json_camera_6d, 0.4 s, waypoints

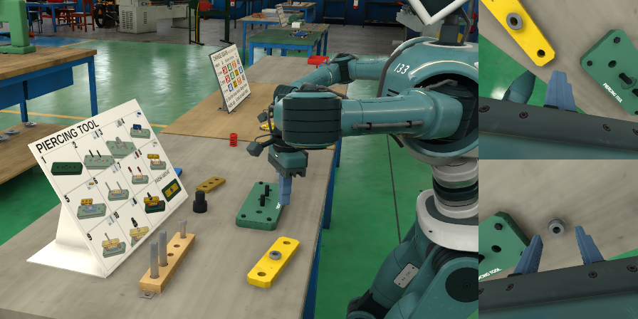R 132 18 1491, -1 94 34, 47 -30 83, 50. L 102 89 1137, -2 94 34, -28 -33 90, 0. Base. Camera 574, 3 -94 -34
{"right": {"position": [0.132, 0.018, 1.491], "rotation": [-0.881, -0.171, 0.442, 0.474, -0.296, 0.829], "gripper": 0.050}, "left": {"position": [0.102, 0.089, 1.137], "rotation": [-0.958, 0.077, -0.275, -0.285, -0.332, 0.899], "gripper": 0.000}, "base": [0.000, 0.000, 0.000]}

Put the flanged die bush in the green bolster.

{"right": {"position": [0.131, 0.018, 1.491], "rotation": [-0.881, -0.171, 0.441, 0.473, -0.296, 0.830], "gripper": 0.050}, "left": {"position": [0.115, 0.099, 1.091], "rotation": [-0.959, 0.079, -0.274, -0.284, -0.323, 0.903], "gripper": 0.000}, "base": [0.000, 0.000, 0.000]}
